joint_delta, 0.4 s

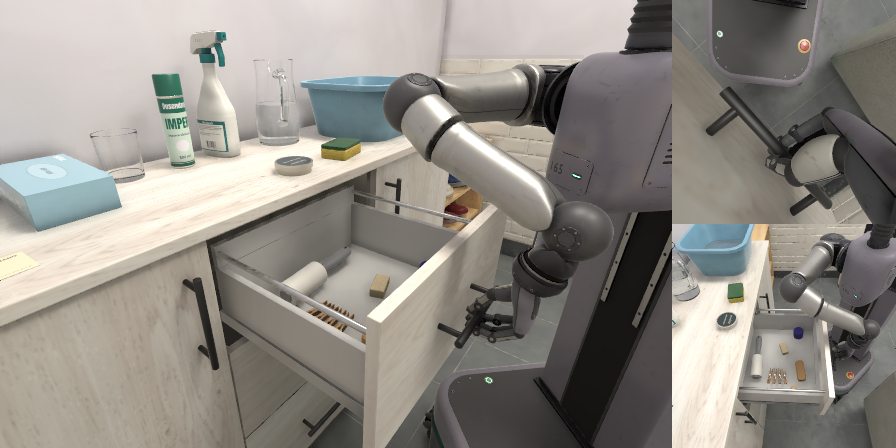R joints 93 -8 66 117 78 87 172, 268 64 656, 60 -59 -54, -38 38 -84, 0, tips 13 33 103, 18 47 107, 2 40 104, -11 44 102. Torso joints 577. Camera 522 487 1025, -9 -90 -43, -99 10 -1

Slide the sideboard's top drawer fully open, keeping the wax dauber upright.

R502490512500510508507540t500476501i500522498m498531500r500525499
